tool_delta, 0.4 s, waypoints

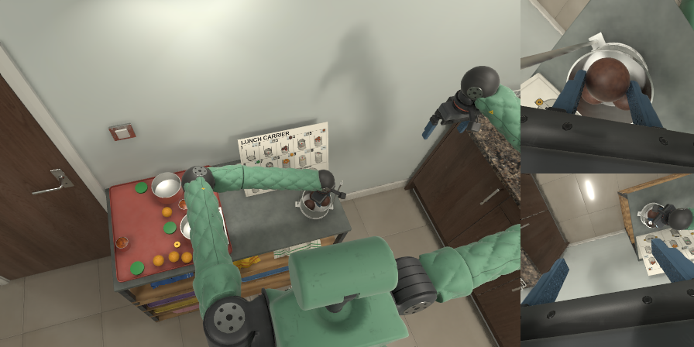R 593 917 699, 0 100 0, -97 0 -23, 110. L 328 1505 755, 17 98 10, -64 19 -74, 54. Base. Camera 1611, 3 86 51, 100 -3 0

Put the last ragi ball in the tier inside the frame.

R500500500 L498510548500500500498 B500500500
